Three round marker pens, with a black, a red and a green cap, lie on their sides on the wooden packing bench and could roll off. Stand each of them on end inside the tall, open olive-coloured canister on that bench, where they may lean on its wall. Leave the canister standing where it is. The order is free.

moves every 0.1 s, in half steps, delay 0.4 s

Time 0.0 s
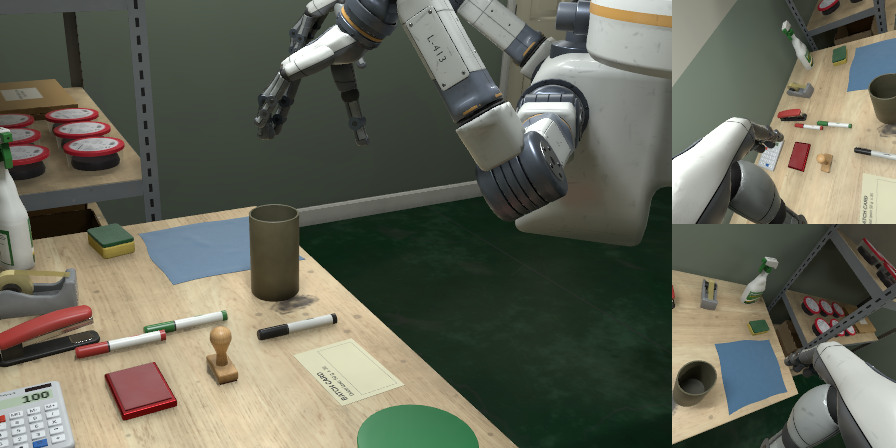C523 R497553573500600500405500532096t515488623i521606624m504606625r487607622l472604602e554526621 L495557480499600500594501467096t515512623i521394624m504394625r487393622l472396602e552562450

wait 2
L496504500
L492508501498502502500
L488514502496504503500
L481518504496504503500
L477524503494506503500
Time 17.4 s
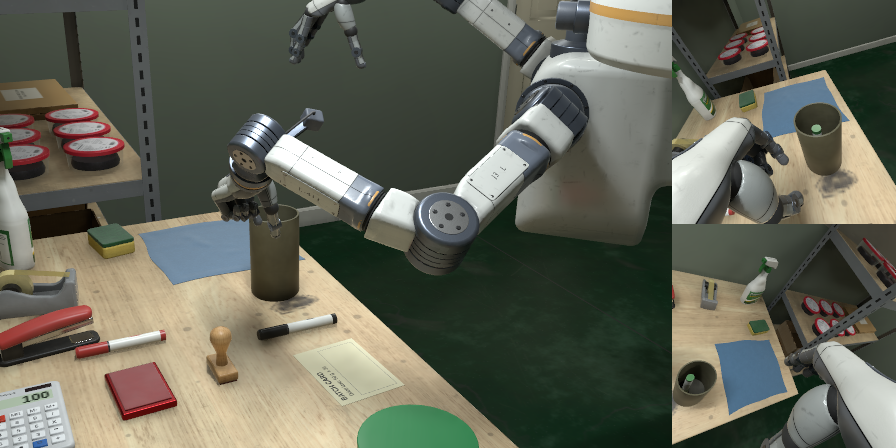C523 R497553573500600500405500532096t515488623i521606624m504606625r487607622l472604602e554525621 L474608519524594523559505419020t515478624i516429625m506457574r490459566l479461559e533587468

L500590482
L501590488
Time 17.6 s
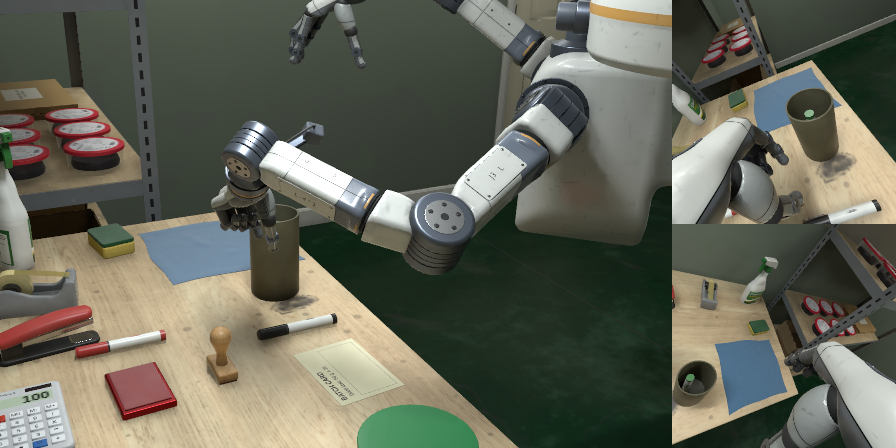C523 R497553573500600500405500532096t515488623i521606624m504606625r487607622l472604602e554525621 L474613516521597515550502413020t515478624i516429625m506457574r490459566l479461559e533588469

L501574494
L500550496498500500500
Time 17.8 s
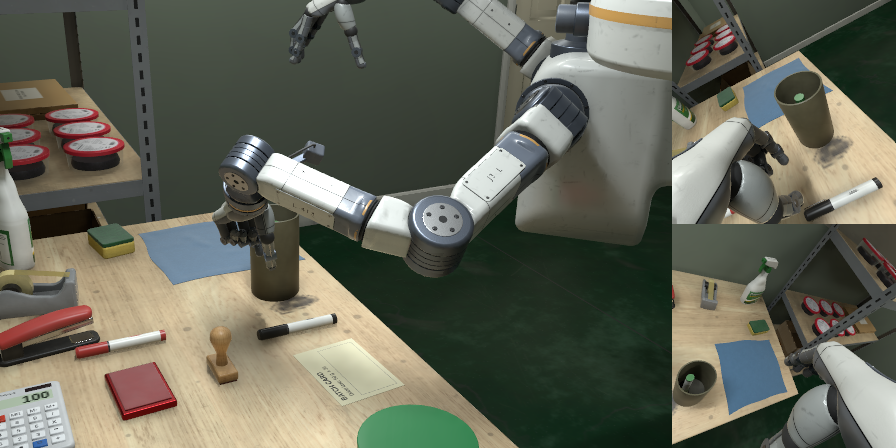C523 R497553573500600500405500532096t515488623i521606624m504606625r487607622l472604602e554525621 L474621514519598510544500410020t515478624i516429625m506457574r490459566l479461559e533590469

L500522500
hold
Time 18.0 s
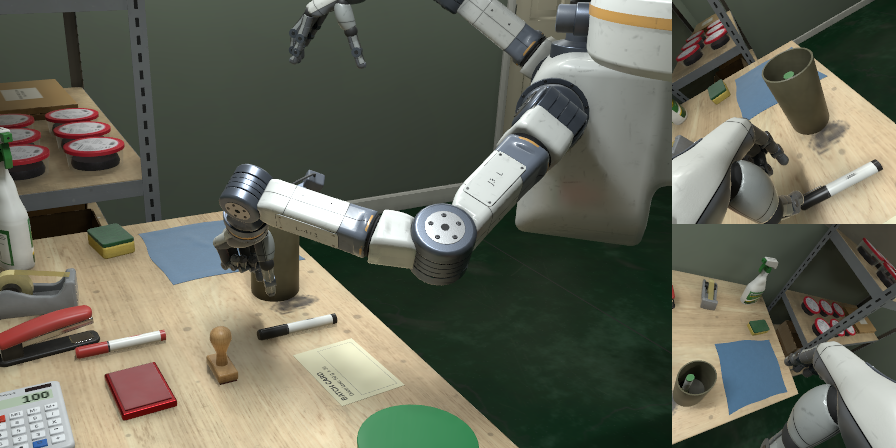C523 R497553573500600500405500532096t515488623i521606624m504606625r487607622l472604602e554525621 L474632512519598510543500410020t515478624i516429625m506457574r490459566l479461559e535593469

hold
hold
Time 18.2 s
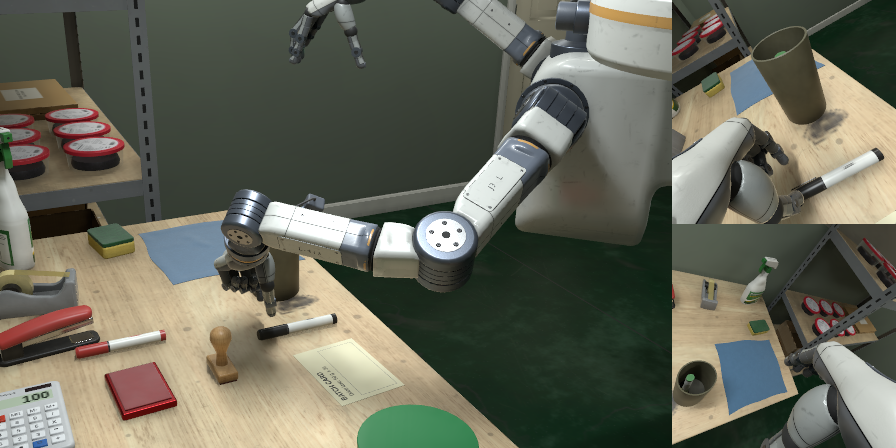C523 R497553573500600500405500532096t515488623i521606624m504606625r487607622l472604602e554525621 L474638512520598509543500410020t515478624i516429625m506457574r490459566l479461559e536595470

hold
L501512492
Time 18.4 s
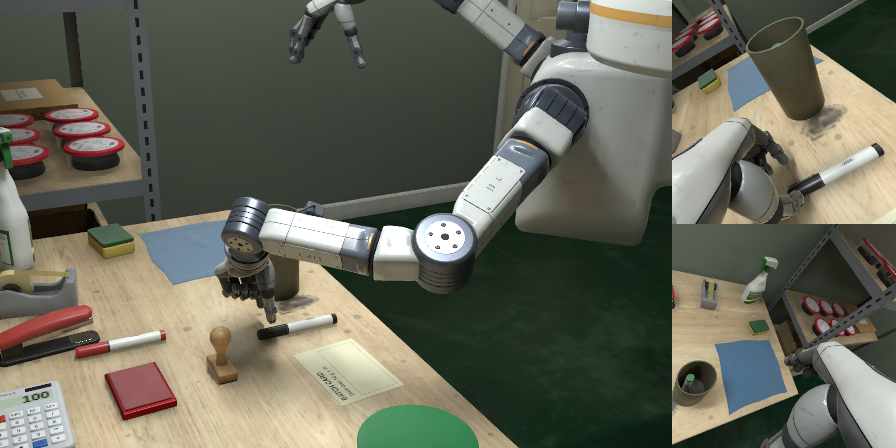C523 R497553573500600500405500532096t515488623i521606624m504606625r487607622l472604602e554525621 L474638512520598509543499410020t515478624i516429625m506457574r490459566l479461559e536595470

L504526486502498502500
L503532490
L500532496500498500500t500495500i500503500
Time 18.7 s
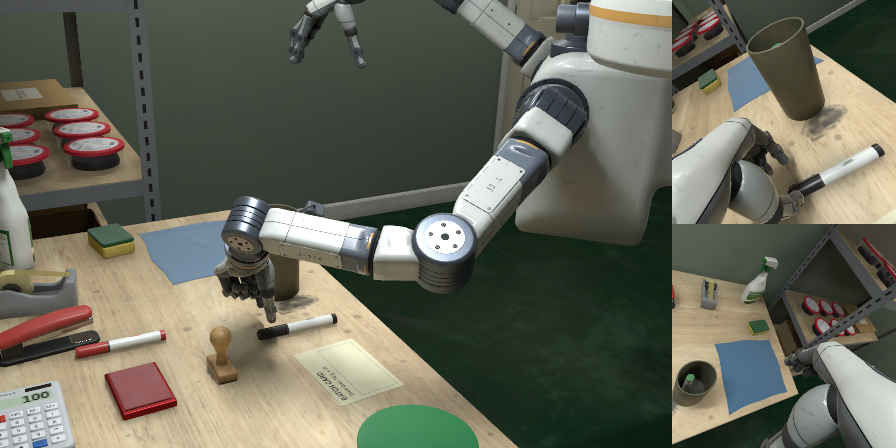C523 R497553573500600500405500532096t515488623i521606624m504606625r487607622l472604602e554525621 L474638512520598509543499410020t515478624i516429625m506457574r490459566l479461559e536595470

L500528500
L500520500t500495500i500503500
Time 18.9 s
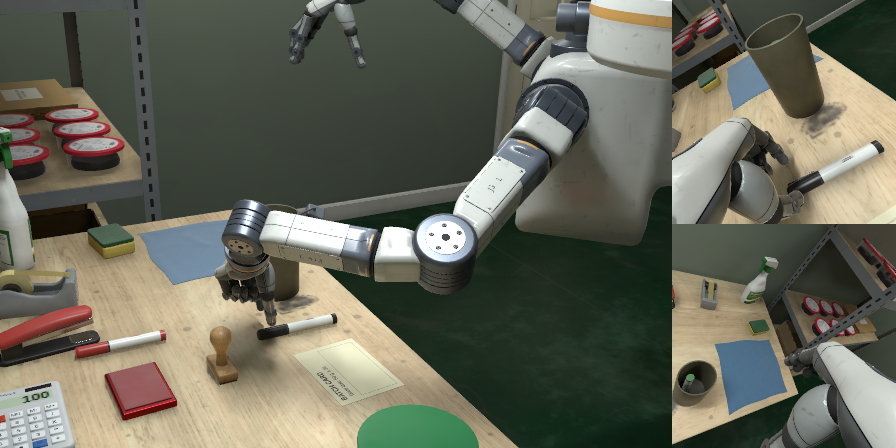C523 R497553573500600500405500532096t515488623i521606624m504606625r487607622l472604602e554525621 L474641511519598509544500410020t515478624i516429625m506457574r490459566l479461559e537596470

L500510500t499496500i499504500
Lt499496500
